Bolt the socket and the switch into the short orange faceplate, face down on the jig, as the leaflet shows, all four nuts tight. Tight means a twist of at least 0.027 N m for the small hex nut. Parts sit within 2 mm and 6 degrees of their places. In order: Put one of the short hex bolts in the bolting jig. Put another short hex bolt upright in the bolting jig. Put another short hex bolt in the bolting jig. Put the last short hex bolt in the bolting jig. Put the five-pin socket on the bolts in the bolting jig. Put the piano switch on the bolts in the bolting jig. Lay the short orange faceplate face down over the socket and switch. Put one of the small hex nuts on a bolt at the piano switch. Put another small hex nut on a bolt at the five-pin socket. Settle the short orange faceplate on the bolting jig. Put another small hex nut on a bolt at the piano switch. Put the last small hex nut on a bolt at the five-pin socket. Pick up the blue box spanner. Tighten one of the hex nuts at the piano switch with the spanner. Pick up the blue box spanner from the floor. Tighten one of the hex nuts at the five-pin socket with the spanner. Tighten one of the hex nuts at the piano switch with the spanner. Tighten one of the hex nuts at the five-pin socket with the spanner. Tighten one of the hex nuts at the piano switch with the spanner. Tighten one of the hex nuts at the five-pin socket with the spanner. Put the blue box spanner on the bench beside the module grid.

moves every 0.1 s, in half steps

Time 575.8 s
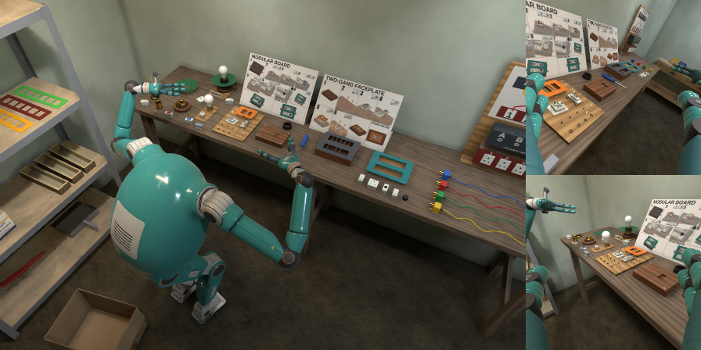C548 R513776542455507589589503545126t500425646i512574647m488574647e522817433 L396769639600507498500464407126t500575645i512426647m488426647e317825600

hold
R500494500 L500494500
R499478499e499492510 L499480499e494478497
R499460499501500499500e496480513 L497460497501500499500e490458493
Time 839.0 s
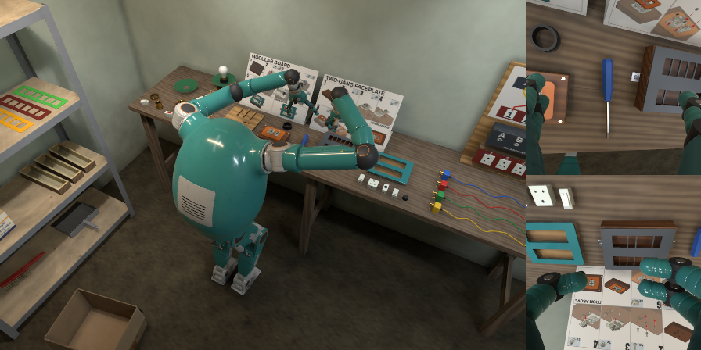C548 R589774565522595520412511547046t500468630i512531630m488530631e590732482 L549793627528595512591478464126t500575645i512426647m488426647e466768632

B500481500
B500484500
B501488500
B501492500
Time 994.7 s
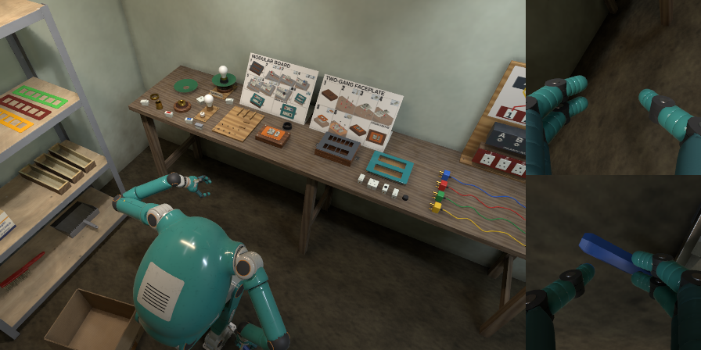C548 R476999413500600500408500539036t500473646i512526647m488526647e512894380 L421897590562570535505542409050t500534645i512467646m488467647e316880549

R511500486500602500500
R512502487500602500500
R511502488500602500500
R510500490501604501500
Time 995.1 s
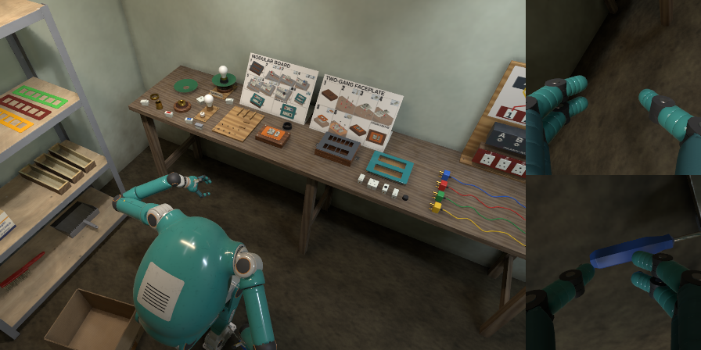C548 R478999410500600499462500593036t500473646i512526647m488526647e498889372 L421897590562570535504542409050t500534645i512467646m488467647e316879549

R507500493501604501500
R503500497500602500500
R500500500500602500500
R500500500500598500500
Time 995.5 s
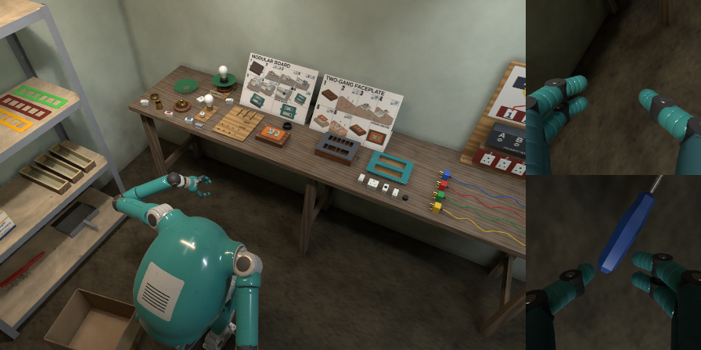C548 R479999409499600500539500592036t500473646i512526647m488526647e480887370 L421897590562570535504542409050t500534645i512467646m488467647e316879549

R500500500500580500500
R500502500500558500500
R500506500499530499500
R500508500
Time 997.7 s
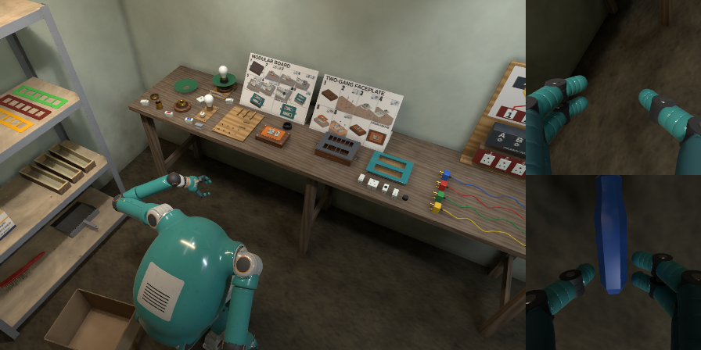C548 R479999408500600500576500565036t500473646i512526647m488526647e469894375 L421897590562570535504542409050t500534645i512467646m488467647e316879549

R499498501i500494500e507498498
Rt500507500m500495500
Rt500507500i500494500m500494500
Rt500507500i500494500m500494500
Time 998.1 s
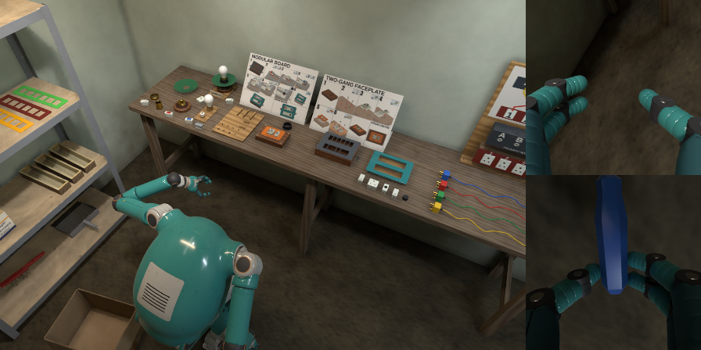C548 R479999408500600500576500565022t500481646i512520647m488520647e470894375 L421897590562570535504542409050t500534645i512467646m488467647e316879549

Rt500507500i500494500m500494500
Rt500506498i500496499m500496499
Rt500513494i500490496m500491496
Rt500521489i500485493m500485493
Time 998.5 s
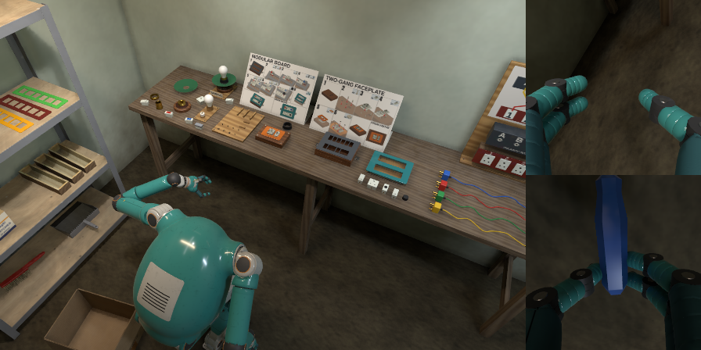C548 R479999408500600500576500565018t500483646i512518647m488518647e470894375 L421897590562570535504542409050t500534645i512467646m488467647e316879549

Rt500522489i500483493m500483493
Ri500482493m500483493
hold
hold
Rm500483494
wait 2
R500496500
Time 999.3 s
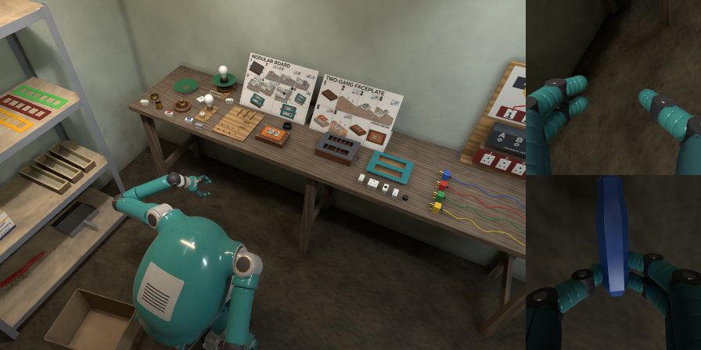C548 R479999408500600500576500565015t500485645i512518647m488517646e470894375 L421897590562570535504542409050t500534645i512467646m488467647e316879549

R500492500
R501486499
R501484499
R500488500
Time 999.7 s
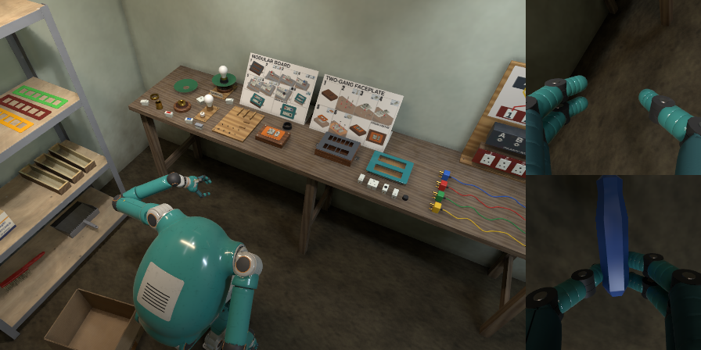C548 R479999408500600500576500565015t500485645i512518647m488517646e469892374 L421897590562570535504542409050t500534645i512467646m488467647e316879549

hold
hold
R500500500
R501500499
R510496493
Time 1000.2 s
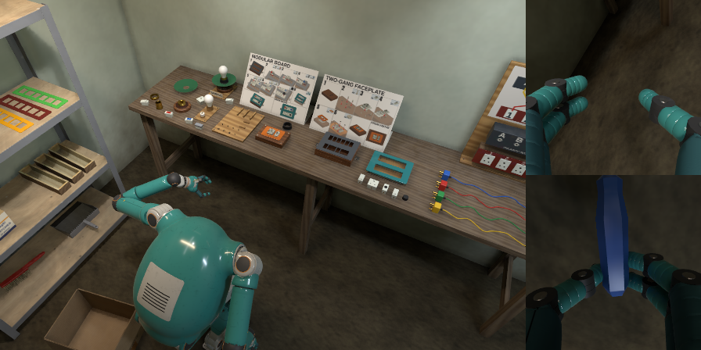C548 R479999408500600500576500565015t500485645i512518647m488517646e469892374 L421897590562570535504542409050t500534645i512467646m488467647e316879549

R521492487
R543482478
R564472470501502501500
R577464474501506501500t500519491i500481492
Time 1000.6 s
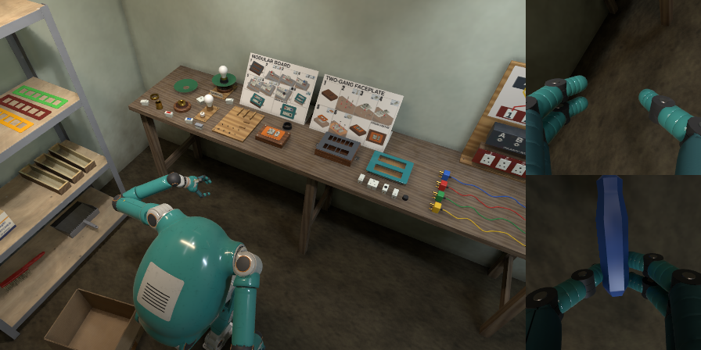C548 R488999404500600500576500565015t500485645i512518647m488517646e478888370 L421897590562570535504542409050t500534645i512467646m488467647e316879549

R583458485503510500500
R585452501504514501500
R584448513506518503500
R581446522506520503500
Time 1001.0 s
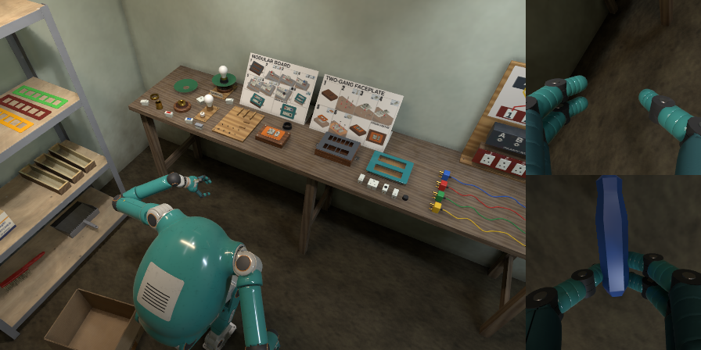C548 R509999404499600504584499555015t500485645i512517646m488517646e493879367 L421897590562570535504542409050t500534645i512467646m488467647e316879549

R578446528506522503500
R577446532506522503500
R577446532506520503500
R573450528503520503500
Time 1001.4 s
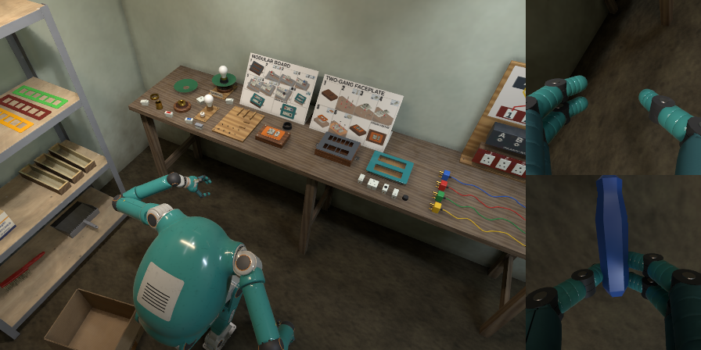C548 R526988411498600507591499541015t500485645i512517646m488517646e506871367 L421897590562570535504542409050t500534645i512467646m488467647e316879549

R566454527503518503500
R547468520504514501500
R530480512504508501500
R514490505
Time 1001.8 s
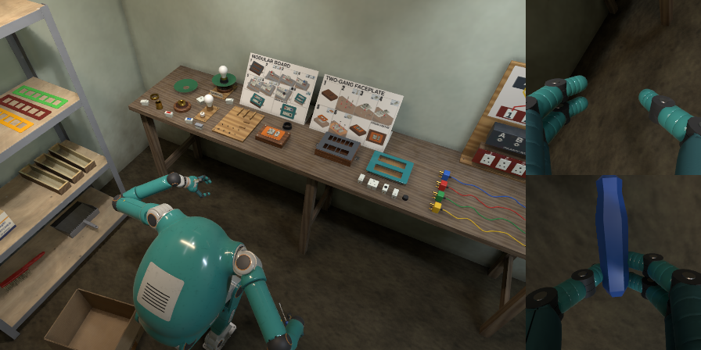C548 R535982415497599510595499532015t500485645i512517646m488517646e513866369 L421897590562570535504542409050t500534645i512467646m488467647e316879549

R504496501500500500500
R500500500
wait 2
R500498500t500518492m500483493 L500498500
R500492500 L499492499
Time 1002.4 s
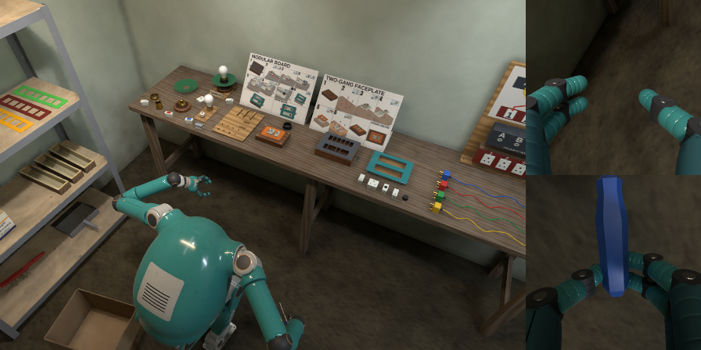C548 R535982415497599510595499532015t500485645i512517646m488517646e514866369 L421897590562570535504542409050t500534645i512467646m488467647e316879549

R500486500e497488497 L499484499e499486499
R500478500e496484496 L500476500501500499500e498474496
R500472500e494478494 L500470500e498466496
R500466503e496472493 L500466500e500462497
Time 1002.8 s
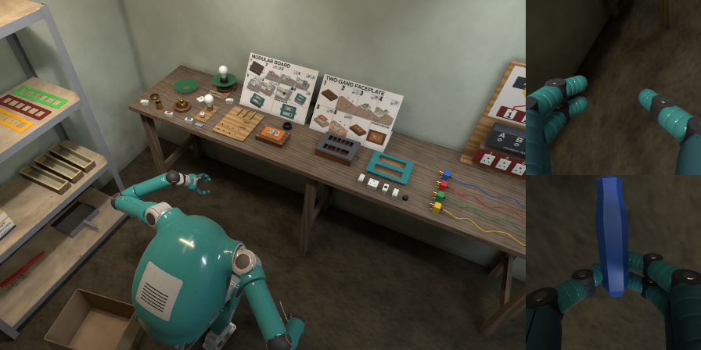C548 R535977415497599510595499532015t500485645i512517646m488517646e513862368 L421892590563569536505542409050t500534645i512467646m488467647e316874548

R501458501e496466493 L500456500e500454497
R500452500e496460490 L500450500e499448499
R500446500501500499500e496454490 L500446500e499446501
R500450500e497456492 L500452500e500450500
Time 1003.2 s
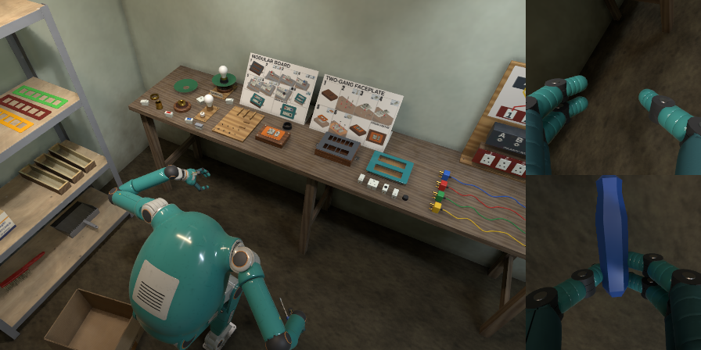C548 R535967415498599510595499532015t500485645i512517646m488517646e512853366 L421881590563569536505542410050t500534645i512467646m488467647e316863548

R501454501e498462493 L500454500e499452499
R501462501e497468494 L500460500e498456496
R500460500e497466494 L500460500e498454496
R500456500e497464494 L501458499e500454497
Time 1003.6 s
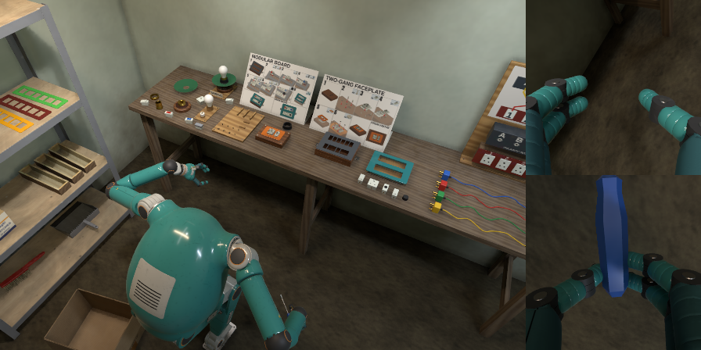C548 R535957416498599511595498532015t500485645i512517646m488517646e511845364 L421871590563569536505542409050t500534645i512467646m488467647e316853548

R500456500e497464494 L501456499e500454497
R500454500e497462494 L500454500e499452499
R500456500e497462494 L499458501e499454499
R500460500e498466496 L501462501e500460497
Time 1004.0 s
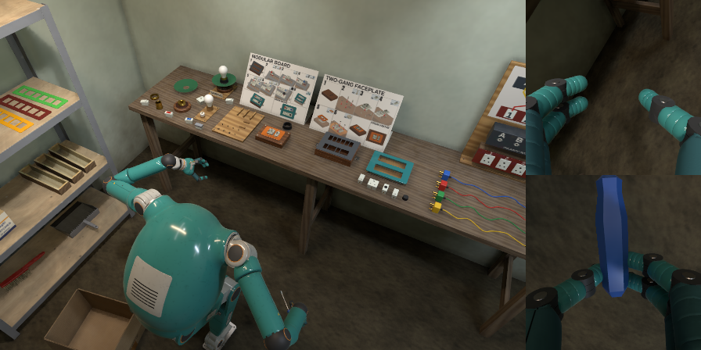C548 R535947416498599511595498532015t500485645i512517646m488517646e511837363 L421862590563569536505542409050t500534645i512467646m488467647e316843547

R500460500e498464496 L501458501e501460499
R500456500e498462496 L500456500e500456500
R500458500e498464496 L500458500e500458500
R500460500e498466496 L500460500e501460499
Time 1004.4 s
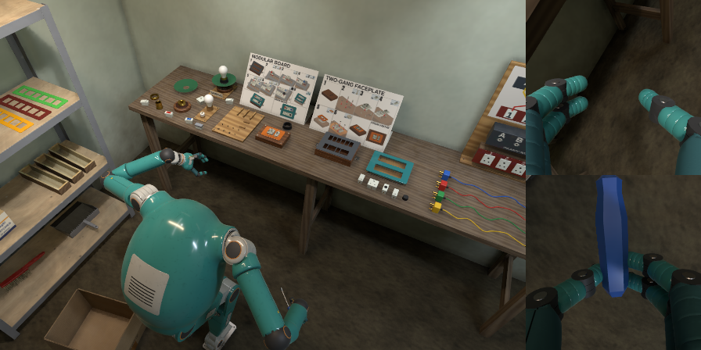C548 R535940416498599510595499532015t500485645i512517646m488517646e510829362 L421853590563569536505542409050t500534645i512467646m488467647e316834547

R500458500e498462496 L500458500e501460499
R500454500e498460496 L500456500e500458500
R500456500e498464496 L500458500e500458500
R501460501e498466496 L500462500e500462500
